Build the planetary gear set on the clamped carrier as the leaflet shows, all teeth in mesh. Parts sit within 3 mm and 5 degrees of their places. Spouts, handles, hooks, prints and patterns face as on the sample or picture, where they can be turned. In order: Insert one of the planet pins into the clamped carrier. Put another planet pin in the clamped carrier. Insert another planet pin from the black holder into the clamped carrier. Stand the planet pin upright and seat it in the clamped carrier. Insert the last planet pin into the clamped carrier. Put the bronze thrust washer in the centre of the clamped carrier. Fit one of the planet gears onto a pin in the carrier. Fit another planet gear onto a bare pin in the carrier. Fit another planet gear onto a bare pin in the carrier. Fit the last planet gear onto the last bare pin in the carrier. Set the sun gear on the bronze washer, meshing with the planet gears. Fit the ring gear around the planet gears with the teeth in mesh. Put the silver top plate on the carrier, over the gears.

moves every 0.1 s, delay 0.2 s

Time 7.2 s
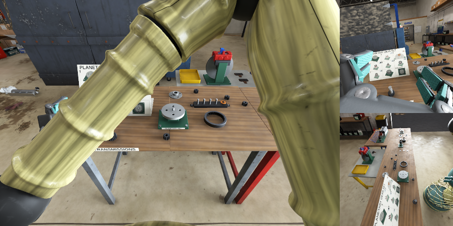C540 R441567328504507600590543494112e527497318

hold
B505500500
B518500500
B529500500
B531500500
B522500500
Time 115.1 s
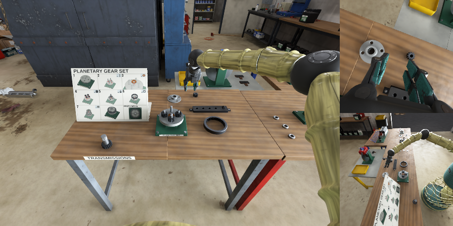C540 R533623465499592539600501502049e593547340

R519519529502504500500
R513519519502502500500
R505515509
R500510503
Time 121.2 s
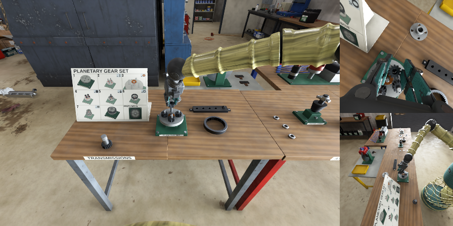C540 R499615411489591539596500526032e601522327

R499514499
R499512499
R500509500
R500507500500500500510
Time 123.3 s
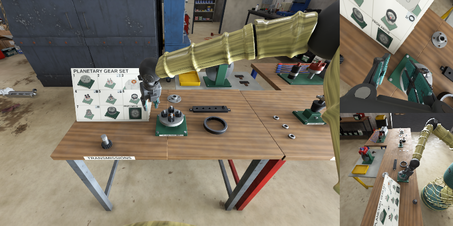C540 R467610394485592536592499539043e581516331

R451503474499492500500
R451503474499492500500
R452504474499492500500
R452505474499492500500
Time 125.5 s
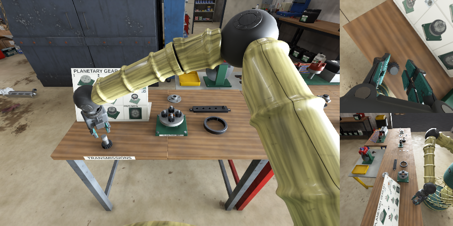C540 R417626366478593528580500560043e540524338

R500513500
R501507500
R500504500
R500502500
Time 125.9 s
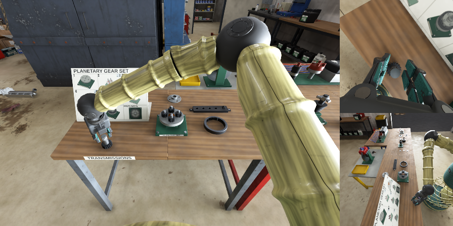C540 R418633366478593528580500561043e538527339

hold
R500500499500500500460
R500499499500500500460
R500500500500500500461
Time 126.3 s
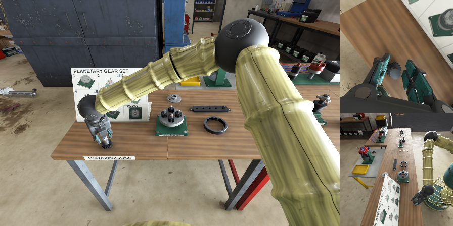C540 R418634366478593528580500560043e538527339

hold
hold
hold
R500494500
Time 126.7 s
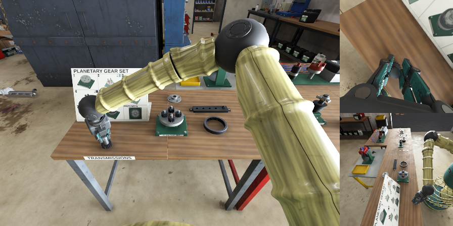C540 R418634366478593528580500561024e538528339

R503487501
R513478506500501500500
R525471510500502500500
R536470515500505500500
R541474518499507500500
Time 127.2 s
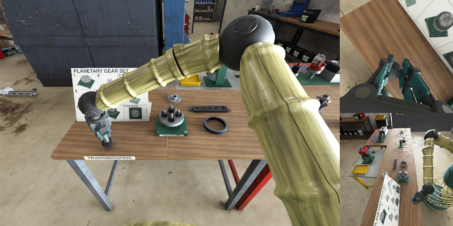C540 R422628368479593529580500560024e545523337

R543477519499508500500
R545479519500509500500
R546481519500509499500
R546481520500509499500
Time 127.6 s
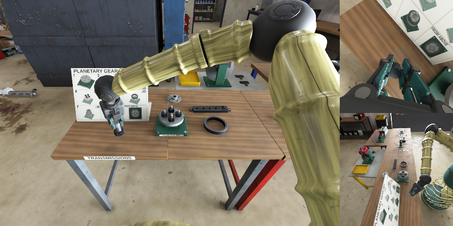C540 R440617376481594530586501551024e562517334

R545481521500509500500
R546482520500509500500
R546482519500509499500
R545482519500509499500
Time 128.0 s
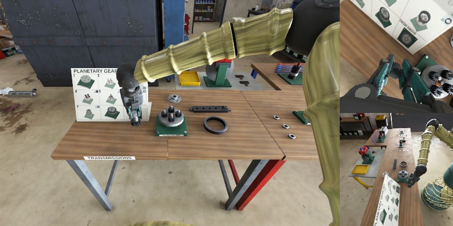C540 R457610384485594532592501540024e574514331

R545484520500509500500
R547487520500509500500
R547492520501508500500
R544498519501506500500
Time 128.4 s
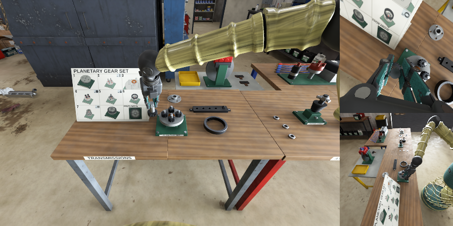C540 R480602394491594534597501526024e591511324

R533508514
R521515509500502499500
R509515504
R502510501500500500500
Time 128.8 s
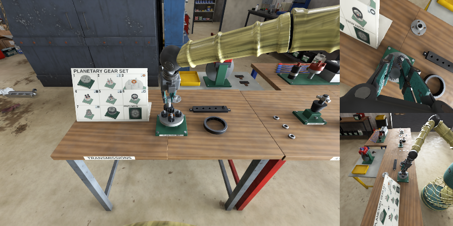C540 R497604401493593535598501519024e600514322

R499504499
R500501499
R500500499
hold
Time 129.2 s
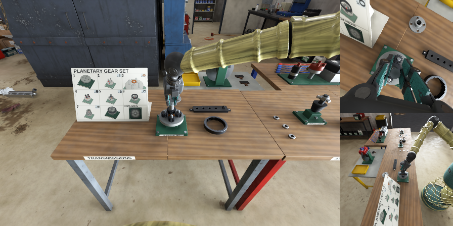C540 R499608402493593535598500518024e600515323

hold
hold
R499499500
R499500500500501500500
R499502500
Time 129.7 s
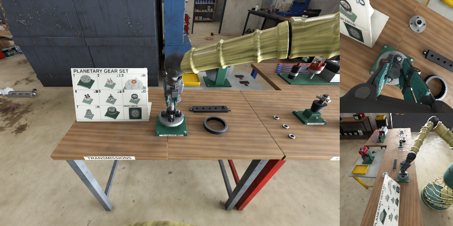C540 R499609402493593535598500518024e600515323

R500504499
R500506499
R500507499
R499508500
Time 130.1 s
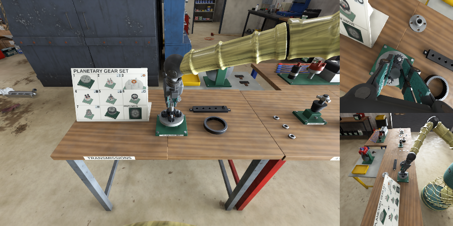C540 R499610402494593535599500517024e600516323

R500508500
R500506499
R500503499
hold
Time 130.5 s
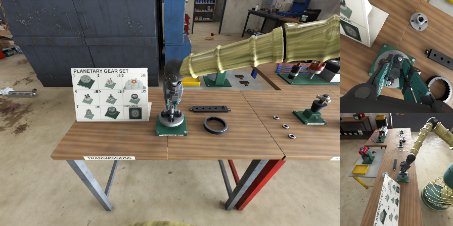C540 R499615402493593535599500517024e600517325

hold
R499501500500500500516
hold
hold
hold
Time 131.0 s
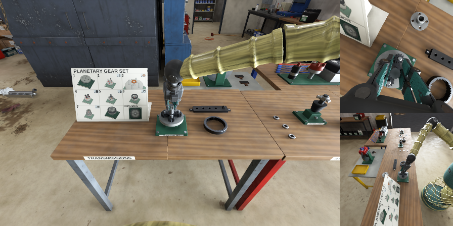C540 R499615402493593536599501517031e600517325

hold
hold
R500497500
R500491500
R501482500500500500492
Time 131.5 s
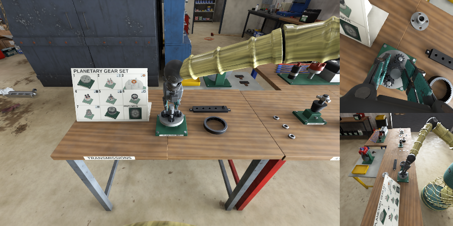C540 R498615402493593536599501517041e600517325

R503472500
R512473501
R526484503501501500500
R539498505503502500500
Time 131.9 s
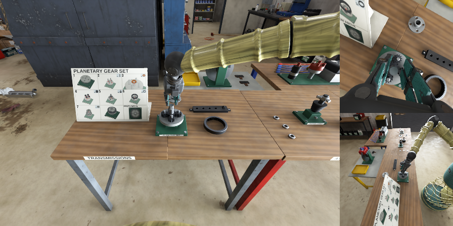C540 R501605402493593536599500517033e603514321

R546509506506503500500
R548514505507503500500
R548515502507503500500
R549516500507504500500
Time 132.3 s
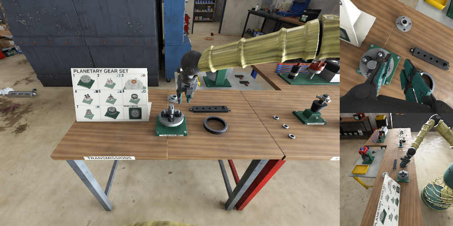C540 R520607405495590543599499513033e616514314

R549516499507504500500
R548516498507503501500
R548516497507503501500
R548517496507503500500
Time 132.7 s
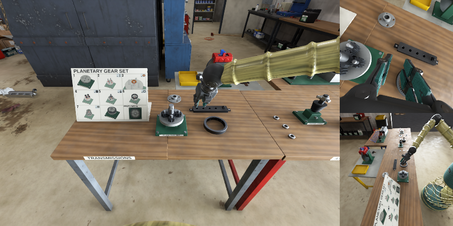C540 R542614404496585553600499508033e631518305

R548517495507504500500e535520476
R546520495506503501500
R544523496505502501500
R536523497504502500500
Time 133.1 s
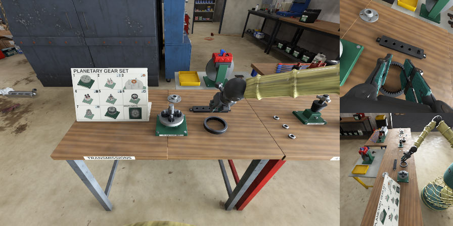C540 R563622402498579561600500504033e646526294

R523523497
R512519498
R504513500
R500508500
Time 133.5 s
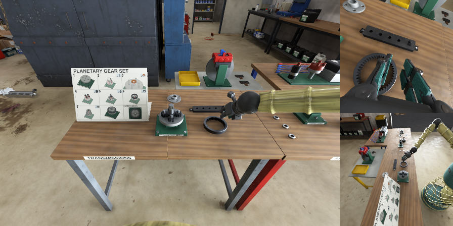C540 R574632401499577564600500502033e653534289

R499504500
R499502500
hold
hold
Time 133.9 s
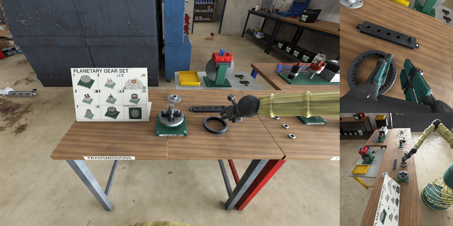C540 R575634401499577564600500502033e653535290

hold
R501505499
R501512498500501500500
R501517498
R500518499
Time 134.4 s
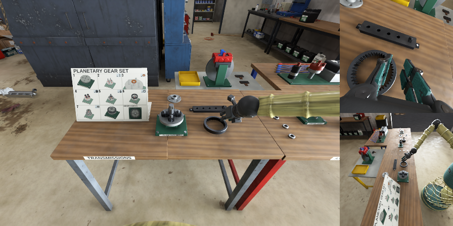C540 R575636401499577564600500502033e654537291

R500513500
R499507500
R499502500
R500500500
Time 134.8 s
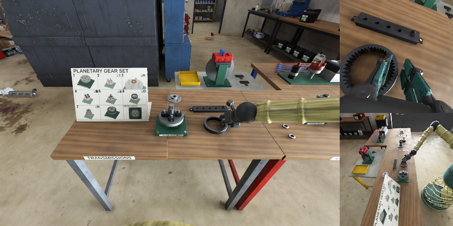C540 R575643401499577564600500501033e654541293

R500500500501500500468
hold
R500500500500500500500
hold
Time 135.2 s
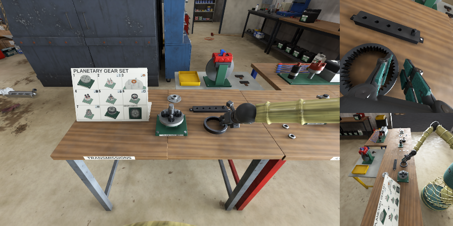C540 R575643401499576565600500501019e654541293

hold
hold
R499496500
R499490500
R498478500500499501500
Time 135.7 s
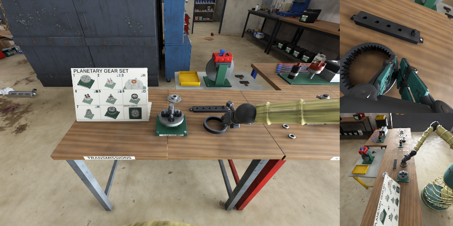C540 R575643401500576564600499501014e654541293

R495467500500498501500
R489457500499495501500
R482452502498491501500
R473453504498487501500
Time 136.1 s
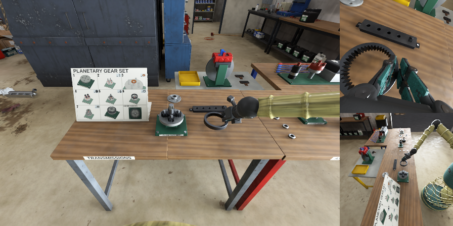C540 R573631401497577564600499505014e652532290

R466457505498485501500e487477500
R460462506499484501500
R455467507499484501500
R451472508499483502500
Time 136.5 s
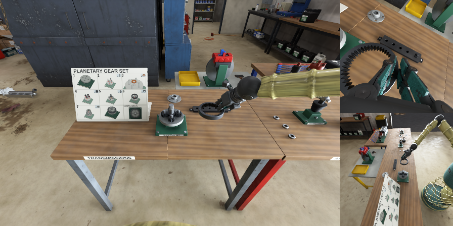C540 R559613403484579559596499527014e646521289

R450476508500483502500
R449481508501483502500
R448484508501484502500
R447488508501484503500
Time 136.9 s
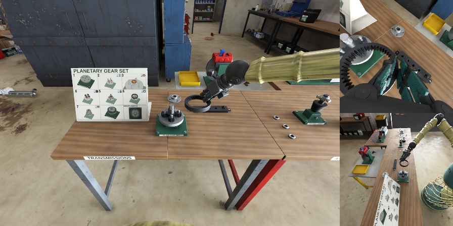C540 R538603407470579553586499551014e637518297

R447493507501484503500
R452504507501486502500
R459515506501490502500
R472522504501494502500
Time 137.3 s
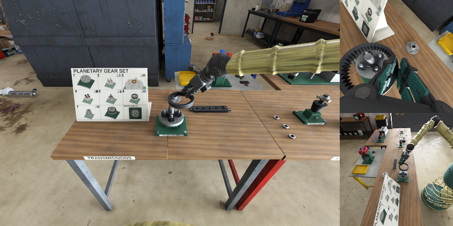C540 R515601410457578546572499569014e629523309

R486523501500497502500
R495518499
R500511499
R501505499
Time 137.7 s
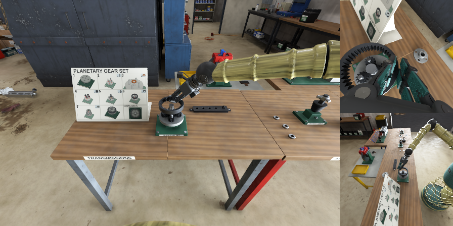C540 R507611412453577544568499573014e624528316

R500502498
R500500499
R500500499
hold
